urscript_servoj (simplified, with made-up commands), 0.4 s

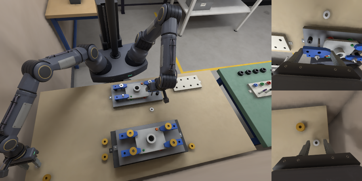R joints 36 51 -1 43 -4 56 -31, 607 -598 42, 37 -5 -93, -14 -99 0, 46. L joints -23 35 -11 89 -11 84 11, 419 141 116, -37 6 -93, -15 -99 0, 94. Torso joints 513. Base. Camera 769 -155 833, -45 21 -87, 34 94 6
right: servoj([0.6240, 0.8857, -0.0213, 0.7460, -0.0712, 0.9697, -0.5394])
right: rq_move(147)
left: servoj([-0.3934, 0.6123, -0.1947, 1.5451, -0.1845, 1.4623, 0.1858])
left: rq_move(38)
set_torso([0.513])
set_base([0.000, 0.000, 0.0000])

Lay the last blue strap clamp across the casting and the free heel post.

right: servoj([0.6209, 0.8812, -0.0223, 0.7548, -0.0721, 0.9658, -0.5361])
left: servoj([-0.3899, 0.6114, -0.1960, 1.5465, -0.1861, 1.4612, 0.1820])
left: rq_move(61)
set_base([0.000, 0.000, 0.0005])
